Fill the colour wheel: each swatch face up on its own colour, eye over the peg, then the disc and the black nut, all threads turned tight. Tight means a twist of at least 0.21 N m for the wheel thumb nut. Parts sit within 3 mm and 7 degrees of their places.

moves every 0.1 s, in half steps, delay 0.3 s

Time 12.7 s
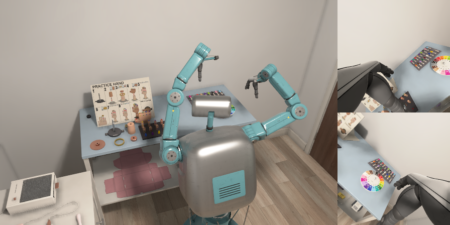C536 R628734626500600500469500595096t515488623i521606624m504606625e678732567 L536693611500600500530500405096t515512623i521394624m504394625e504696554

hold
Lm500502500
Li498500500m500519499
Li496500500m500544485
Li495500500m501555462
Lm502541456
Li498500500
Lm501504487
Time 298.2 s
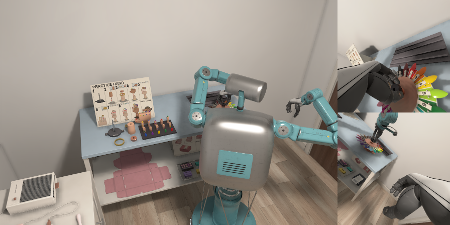C536 R694764608500600499470501595039t515520625i524575625m507574625e727754530 L594780665500600500587500452020t516473625i524442625m507433625e550708639

L503504499500546500500
L504500497500588500500e446480495
L505500496500608500500
L505500496499612502500
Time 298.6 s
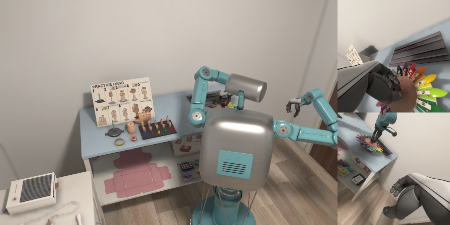C536 R694764608500600499470501595039t515520625i524575625m507574625e727754530 L594781665500600500586500450020t516473625i524441625m506434625e550709639

L503500495500612500500e397504499
L501500494500612500500t499489497
L499500493500614500500e388530494
L498500495498612499500
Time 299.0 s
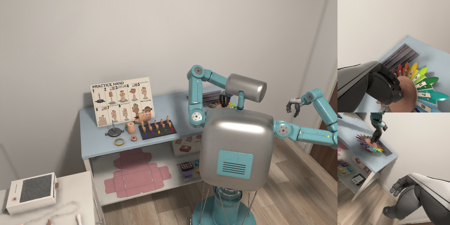C536 R694764608500600500470500595039t515520625i524575625m507574625e727754531 L595781664499600500532500405020t517473625i523441625m506434625e535706639

L496500495498600499500
L497500496500590500500e441534492
L496500498500584500500
L496500500498580499500
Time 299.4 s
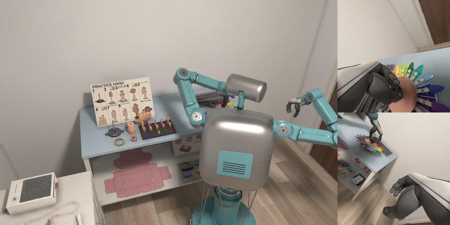C536 R694764608500600500470500595039t515520625i524575625m507574625e727754530 L595781662499600500451500413020t516473624i523441625m506434625e513712638

Re500500500 L497500501498578499500t498489498m501504499e477574519
L497500501497580501500e492594529
L495502502497588501500e511604535
L494502504497598501500
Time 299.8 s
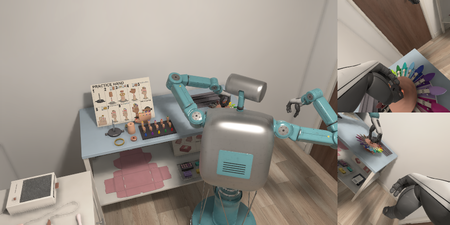C536 R694764608500600500470500595039t515520625i524575625m507574625e727754530 L595781661500600501409500459020t516473624i523442625m506434625e503720637

L494502504497606501500
L495502504499610502500
L495502506499614502500e596516531
L497502505497604501500e596498522
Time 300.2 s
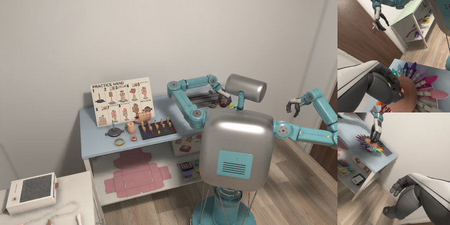C536 R694764608500600499470501595039t515520625i524575625m507574625e727755531 L593781661499600501402499522020t517473625i524441625m507434625e505738644

L500502504497564501500t497490497i499507498
hold
hold
Li499506498
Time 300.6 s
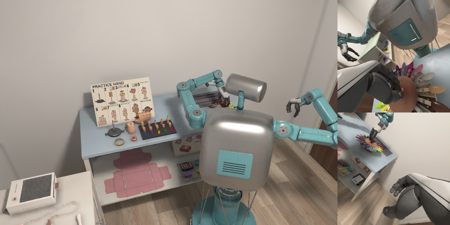C536 R694764608500600499470501595039t515520625i524575625m507574625e727754530 L592781662500600501447499585020t516473625i524441625m507434625e522742650

Lt499495499i499503499m500502499
Lt501500500i499500500m499500500
Lt500501500i500499500m500499500
Lt500502500i500498500m500498500
Lt499502500i500498500m500498500
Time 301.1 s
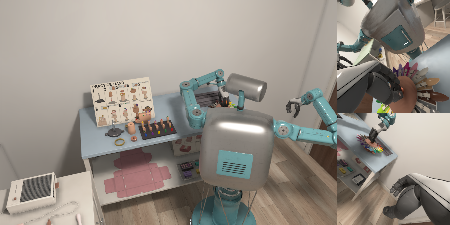C536 R694764608500600499470501595039t515520625i524575625m507574625e727754530 L592781662500600501456499590021t516473625i524440626m507433625e525742650

L503500499t499503500i500497500m500497500
Lt500504500i500496500
Lt500502500m500499500
Lt499500500i500494500m500501500
hold
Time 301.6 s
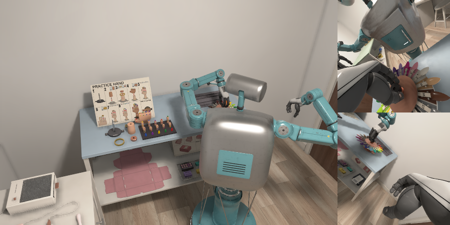C536 R694764608500600499470501595039t515520625i524575625m507574625e727754530 L592782662500600501456499590026t516476625i524437626m506430625e525742650

L504500502500472500500t499498500
L509500505500426500500e439492487
L508500506500396500500e413488478
L504500505501386498500e410478470
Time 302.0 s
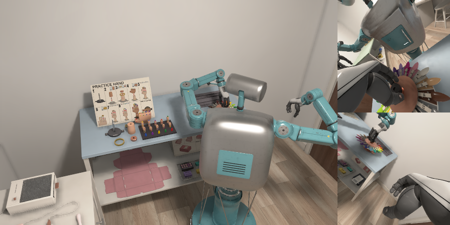C536 R694764608500600499470501595039t515520625i524575625m507574625e727754530 L592782662500600500456500590031t515477625i524431626m507430625e525742650

L502500501501390498500
L500496500501398498500
L500498500499404497500e457452469
L500500500500410496500
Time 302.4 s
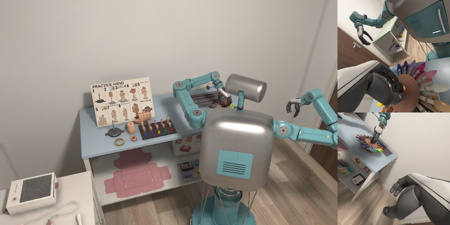C536 R694764608500600499470501595039t515520625i524575625m507574625e727754531 L594782663499600501410498544031t515476625i524430626m507430625e510739646

L501500498501414498500
L501500498501414498500e512452490
L500500500500412500500t502498499e531446496
L500498500500408500500
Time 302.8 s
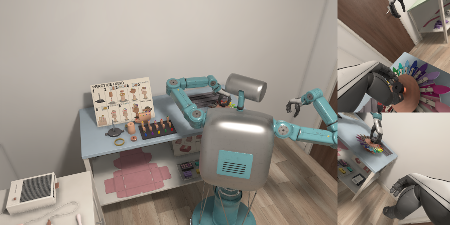C536 R694764608500600499470501595039t515520625i524575625m507574625e727754530 L594782663499600500403499474031t514477625i524430626m507430625e501730640

L501500503500400500500e569454510
L501498503501390498500
L500498500503386499500
L500500500502384501500t501498500e609472511
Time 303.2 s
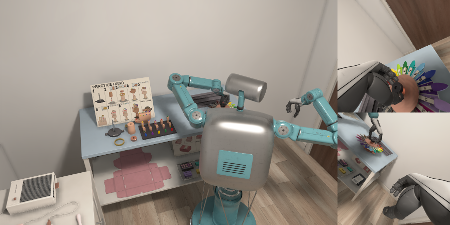C536 R694764608500600499470501595039t515520625i524575625m507574625e727754530 L594782663499600500438499421030t515476624i524430626m507430625e507720639

L499500502499384502500
L500500500499386502500e605494502
L499502497499386502500
L499500497500392500500t500497500
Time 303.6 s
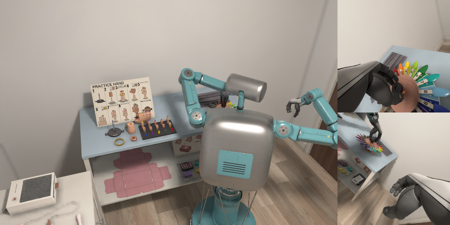C536 R694764608500600499470501595039t515520625i524575625m507574625e727754530 L594782663501600500515500401031t515477624i524430626m507430625e527713642

L501500498499432502500
L501502498499474502500
hold
L498500499
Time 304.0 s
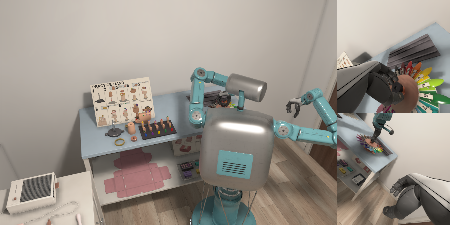C536 R694764608500600499470501595039t515520625i524575625m507574625e727754531 L594781663501600501582500443031t515476624i524430626m507430625e545713642

hold
Lt500499500
hold
L498500499t499499500
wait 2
Li500505500m500503500
Li500507500m500505500
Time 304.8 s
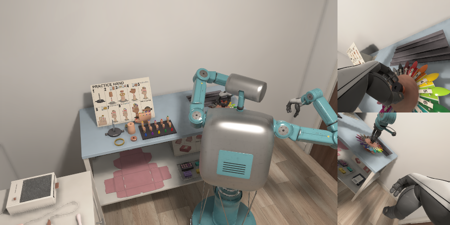C536 R694764608500600499470501595039t515520625i524575625m507574625e727754530 L593781663500600501588500453030t516475625i524430626m507430625e547714642

Li500507500m500505500
Lt499499500i500507500m500505500
Lt499497499i499503499m500501499
Lt500492498i499504498m500502498
Lt500488497i499505498m500503498
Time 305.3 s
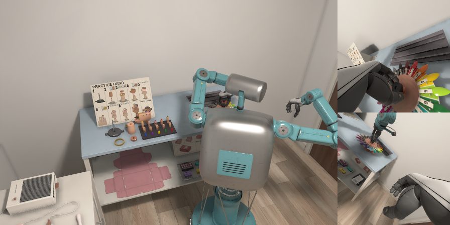C536 R694764608500600499470501595039t515520625i524575625m507574625e727754530 L593781663500600501588501453025t516476625i525436626m507434626e547714642

Lt500487497i499506498m500504498
L500500500500508500500
L500500500500546500500t500489498e473484495
L500500500500588500500
L500500500500610500500
L499500502499614502500e404498498
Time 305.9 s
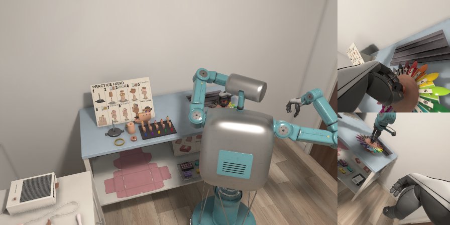C536 R694764608500600499470501595039t515520625i524575625m507574625e727754530 L593782663500600501587501451023t516474624i524436626m507435625e547714643

L500500500500614500500
L500500500500614500500e387520492
L500500500498614499500
L500500500500612500500
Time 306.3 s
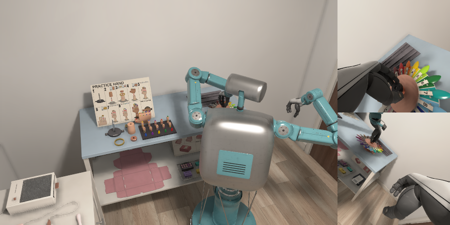C536 R694764608500600499470501595039t515520625i524575625m507574625e727754530 L594782663500600500533500406023t516474624i524437626m507435624e532712642

L500500500500604500500e418540485
L499500502500596500500
L499500502498592499500
L501500503499588497500
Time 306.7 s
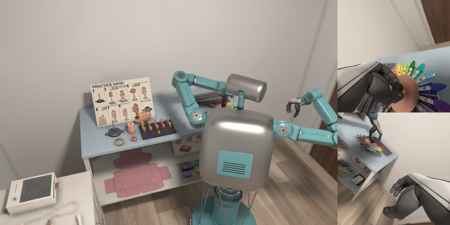C536 R694764608500600500470500595039t515520625i524575625m507574625e727754530 L594782663499600500452500412023t516474624i524436626m507435625e510718640

L501500503499586497500e490564515
L502500501500590500500e510586528
L501502503497598501500
L499502502497606501500
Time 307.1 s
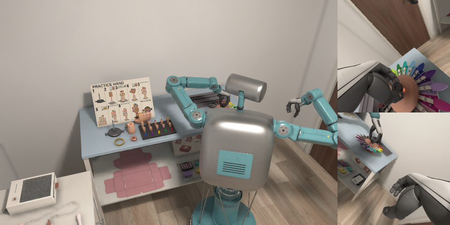C536 R694764608500600500470501595039t515520625i524575625m507574625e727754530 L594782663499600501408499462023t516474625i524436626m507435625e501726639

L500502500498610499500
L502502501498612499500
L502502501497614501500e605508527
L502500501499586502500
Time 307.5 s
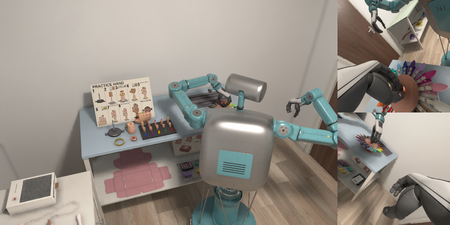C536 R694764608500600499470501595039t515520625i524575625m507574625e727754530 L594782663499600501405499531023t517474625i524436626m507435624e507740645

L503500499499542502500
hold
hold
Lt498490497m499504499
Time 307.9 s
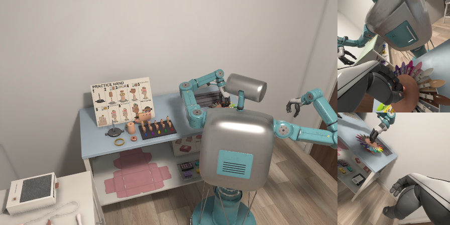C536 R694764608500600499470501595039t515520625i524575625m507574625e727754530 L594782663500600501452499588023t517474625i524436626m507435624e525743650

Lt499495499i499503499m500502500
Lt501500500i500499500m501500500
Lt500501500m500499500
Lt500501500i500498500m500498500
L500500500t499502500i500498500m500497500
Li500498500e498494499
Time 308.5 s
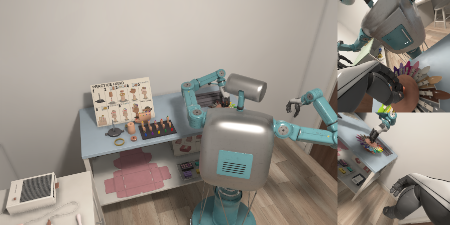C536 R694764608500600499470501595039t515520625i524575625m507574625e727754530 L594782663499600500456499590024t517475625i524436626m507435625e527743651

Lm500499500
hold
L500502500500470500500
L499502502500426500500e429498486
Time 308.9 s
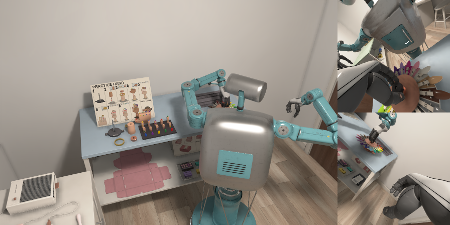C536 R694764608500600499470501595039t515520625i524575625m507574625e727754530 L594782663499600500456499590030t517477625i524433626m507432625e527743651

L499500502501396498500
L500498500501386498500t499499500i500497500e404480469
L500498500501390498500
L500498500499398497500t499498500i500498500m500499501e436466467
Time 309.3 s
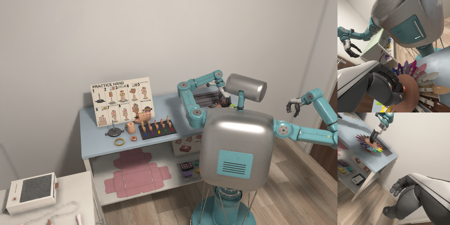C536 R694764608500600499470501595039t515520625i524575625m507574625e727754530 L594782663499600501428499570030t517478625i525433626m507432625e521742649

L500498500500404496500e457450469
L500500500501410498500i499501500
L500498500501412498500
L500500500499410497500e511456492
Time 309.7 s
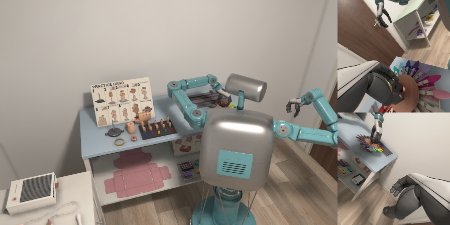C536 R694764608500600499470501595039t515520625i524575625m507574625e727754530 L594782663499600500400499499030t516476625i524430626m507431625e504737643

L502500501501410498500
L502498501500408500500e546456508
L499498502500398500500
L499500502500388500500e590458517
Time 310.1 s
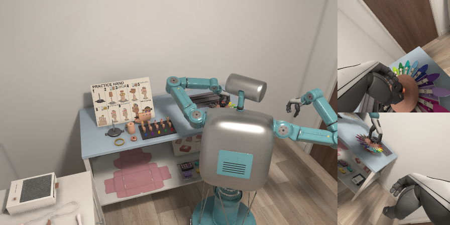C536 R694764608500600499470501595039t515520625i524575625m507574625e727754530 L594782663499600500422500438030t515476625i524431626m507431626e502726639

L502500501501386498500
L502500501502386501500e613472511
L498500499501384503500
L498500499499384502500t500499499e604488499
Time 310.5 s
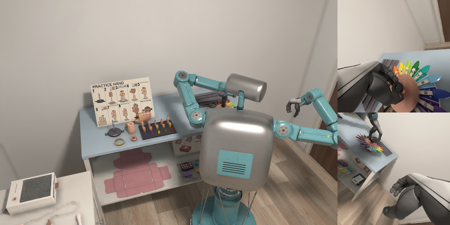C536 R694764608500600499470501595039t515520625i524575625m507574625e727754530 L593782663500600500486500401030t515476625i524431626m507431626e515718642

L501500498500386500500t501498499e592486491
L501500498500396500500
L501500498500436500500
Lt501498500
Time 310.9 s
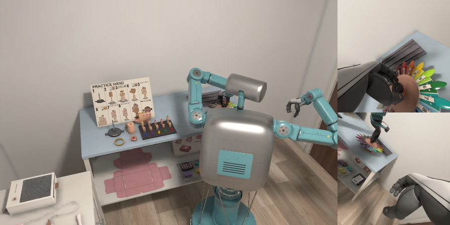C536 R694764608500600499470501595039t515520625i524575625m507574625e727754531 L593782663500600500564500423030t515477625i524431626m507431626e537714643

hold
hold
hold
Lt500499500i500502500m500502500
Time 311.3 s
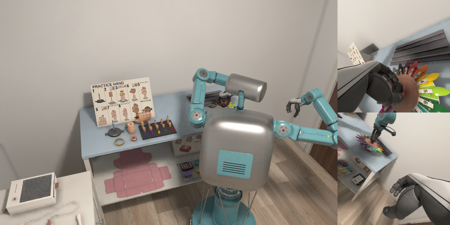C536 R694764608500600499470501595039t515520625i524575625m507574625e727754530 L593782663500600500588500453030t515476624i524431626m507431626e547714642

Lt501500500i500506500m500506500
Lt500501500
Li500506500m500506500
Lt500496499i500502499m500501499
Lt501491498i500502498m499502498
Lt501487497i499504498m499504497
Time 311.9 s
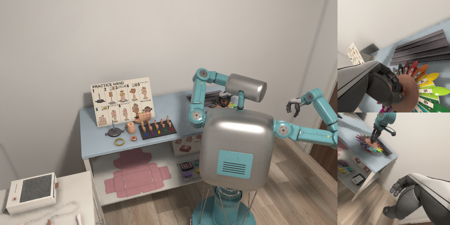C536 R694764608500600499470501595039t515520625i524575625m507574625e727754530 L593782663500600500588500453027t515477624i524435626m507435626e547714642

L500500500500528500500t501488498e488490496
L499500502500574500500t501490498
L501500503500604500500i499506499
L501500503500612500500e415488495
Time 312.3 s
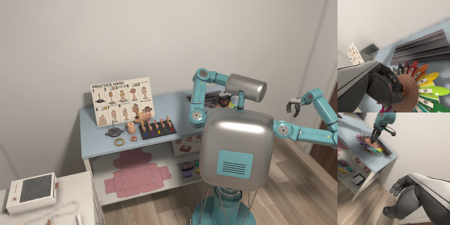C536 R694764608500600499470501595039t515520625i524575625m507574625e727754530 L593782663500600500587500451024t515475624i524435625m506435625e547714642

L502500501500612500500m500504499
L502500501500614500500
L502500501500614500500e386528491
L500500500500614500500
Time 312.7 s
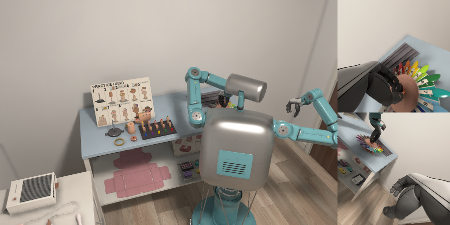C536 R694764608500600500470500595039t515520625i524575625m507574625e727754531 L593782663500600500531500405024t515475624i523436625m506436625e534711642

L500500500500606500500
L500500500500596500500
L500500500500590500500e455532491
L500500500500586500500
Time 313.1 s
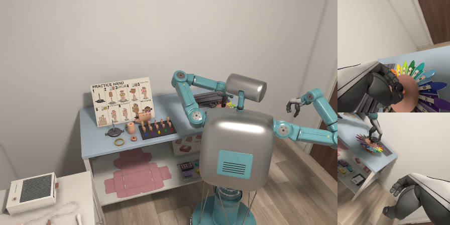C536 R694764608500600500470500595039t515520625i524575625m507574625e727754530 L594782663499600500450500413024t515475624i523436626m506436625e512717640

L502500501500584500500e486552511
L502500501500588500500e503576524
L500500500500596500500e522586532
L500502500499602502500
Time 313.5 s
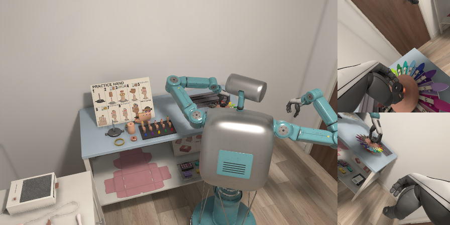C536 R694764608500600499470501595039t515520625i524575625m507574625e727754530 L594782663500600501408500461024t516475624i523435626m506436625e501724638

L501502498499608502500t498490498
L501500498499614502500
L498500499499616502500
L499500497499606502500e596494522
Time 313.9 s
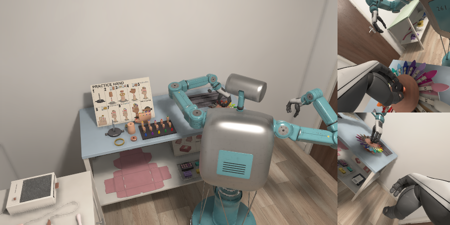C536 R694764608500600499470501595039t515520625i524575625m507574625e727754530 L594782663500600500405500530024t516475624i523435626m506436625e505740644

L501500498501564503500
L501500498501524503500
hold
hold
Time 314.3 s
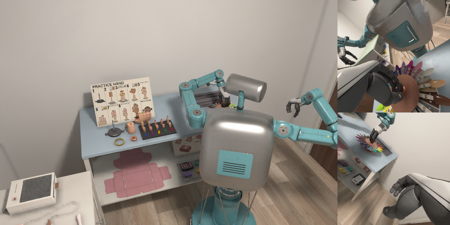C536 R694764608500600499470501595039t515520625i524575625m507574625e727754531 L594782663501600500452501588024t515475624i523435626m506436625e524743650

L500500500
hold
Lt499496499i500503499m500502499
Lt500501500i500499500m500499500
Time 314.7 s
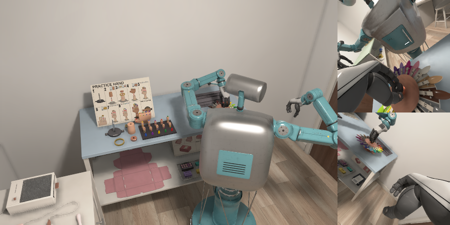C536 R694764608500600499470501595039t515520625i524575625m507574625e727755531 L594782663500600500456500590024t515475624i523435626m506436625e527742651

hold
Lt500501500i500498500m500498500
Lt500502500i500498500m500498500
hold
L500500500500470500500t500501500
L502500501502426501500t500499500i500498500m500498500e429492484
L499500502501396498500t500498500
L499500502501386498500
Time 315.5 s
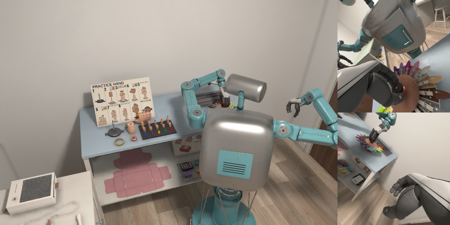C536 R694764608500600499470501595039t515520625i524575625m507574625e727755531 L594782663500600500454500589030t515478624i524432626m506433625e527742651

L499500502501390498500e414476465
L500498500499398497500e439456466
L501498498499404497500
L501498498501408498500
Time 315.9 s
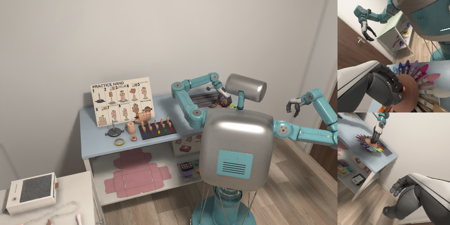C536 R694764608500600499470501595039t515520625i524575625m507574625e727754530 L594782663499600501406498535030t515476624i524431626m506431625e510741646

L500500500501412498500e495452484
L499500502501412498500
L500498500501410498500e529448497
L502498501501406498500
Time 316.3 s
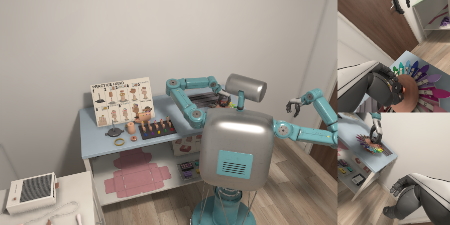C536 R694764608500600499470501595039t515520625i524575625m507574625e727754530 L594782663499600500406499466030t515476624i524431626m506431625e501731641

L502500501501398498500
L499502502500390500500e590460517
L499498502500386500500
L500498500500384500500
